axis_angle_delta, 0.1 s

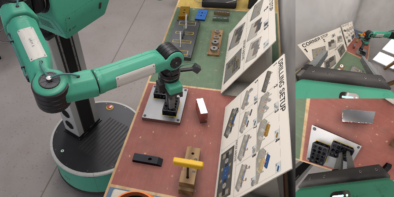R 602 -99 54, 1 -1 -100, 83 -56 1, 12. L 468 435 331, 65 -68 -33, -71 -70 3, 110. Base. Camera 1074 -786 886, -46 55 -69, 80 59 -7

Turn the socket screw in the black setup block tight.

right position: 0.0 -0.1 0.0; rotation: 0.01 -0.02 -1.00 28.5; gripper: 0.0
left position: 0.0 0.0 0.0; rotation: 0.73 -0.68 0.03 0.1
base: 0.0 0.0 0.0
